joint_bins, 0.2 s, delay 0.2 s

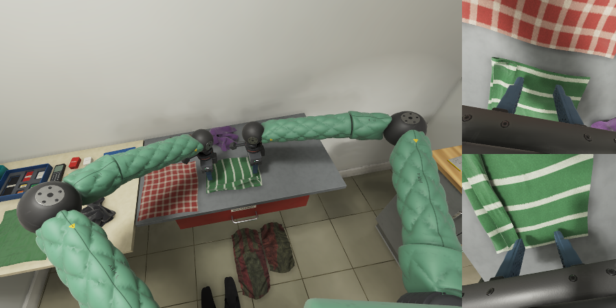R joints 100 34 -102 103 -84 83 -13, 762 -75 800, 0 -1 -100, 99 -15 0, 49. L joints 117 31 -125 101 -70 67 139, 793 123 800, 1 0 -100, 99 -16 1, 49. Torso joints 452. Base. Camera 145 148 1645, 64 -13 -75, -28 -96 -7

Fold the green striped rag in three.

128 128 126 129 128 126 128 121 127 128 127 129 127 127 129 114 128 128 128 128
